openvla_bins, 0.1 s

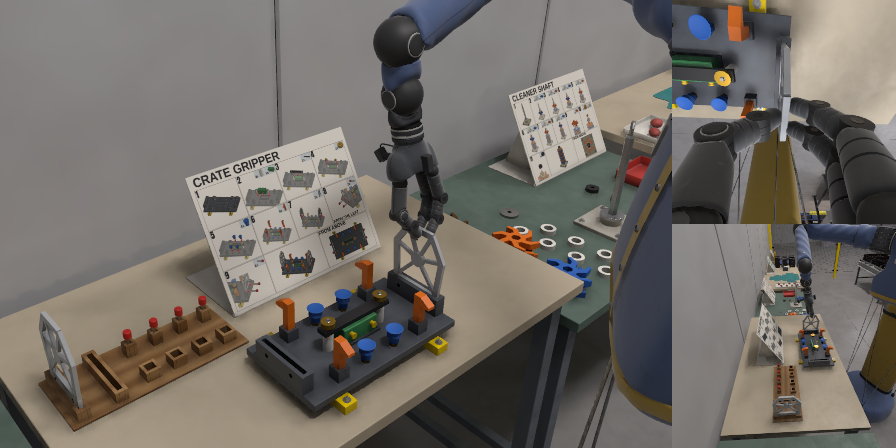R 163 5 1407, 17 91 39, 74 -38 56, 4, tips 0 -13 176, 15 13 178, -15 13 178. Base. Camera 919, 1 -86 -50

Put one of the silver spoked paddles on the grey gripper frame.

128 128 129 128 128 128 13 128 127 128 128 129 128 128 129 128 128 128 128
